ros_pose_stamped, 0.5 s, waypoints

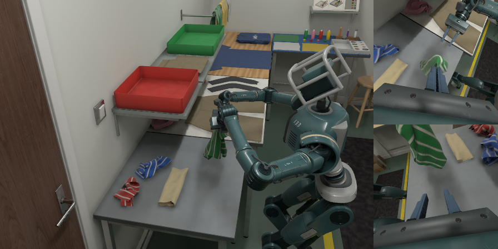R 486 -124 118, 0 77 -64, 100 0 0, 39. L 458 91 268, 22 -61 -76, -94 -35 1, 2. Base. Camera 267 1436 1095, 22 -83 -51, -97 -24 -3
right_pose: {position: {x: 0.4858, y: -0.1238, z: 0.1184}, orientation: {x: -0.640, y: -0.640, z: -0.301, w: 0.301}}
right_gripper: {position: 0.0393}
left_pose: {position: {x: 0.4577, y: 0.0906, z: 0.2682}, orientation: {x: 0.772, y: -0.534, z: 0.281, w: 0.199}}
left_gripper: {position: 0.0021}
base: {forward: 0.0000, left: 0.0000, turn_left: 0.000}

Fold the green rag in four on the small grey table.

right_pose: {position: {x: 0.4859, y: -0.1243, z: 0.1186}, orientation: {x: -0.640, y: -0.640, z: -0.301, w: 0.301}}
right_gripper: {position: 0.0399}
left_pose: {position: {x: 0.4582, y: 0.0919, z: 0.2683}, orientation: {x: 0.771, y: -0.537, z: 0.278, w: 0.200}}
left_gripper: {position: 0.0000}
base: {forward: 0.0000, left: 0.0001, turn_left: 0.000}
